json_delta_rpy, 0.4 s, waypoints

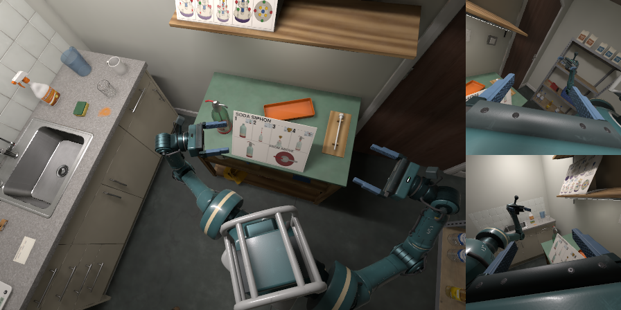R 419 -98 596, -2 100 -7, 100 3 4, 110. L 265 327 595, 65 -76 -7, -71 -64 29, 110. Base. Camera 61 29 1331, 21 30 -93, 57 -81 -13

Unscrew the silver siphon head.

{"right": {"position": {"x": 0.0, "y": 0.3, "z": 0.2}}, "left": {"position": {"x": 0.1, "y": 0.3, "z": 0.2}}, "base": {"forward": -3.0, "left": 58.7, "turn_left": 0.7}}
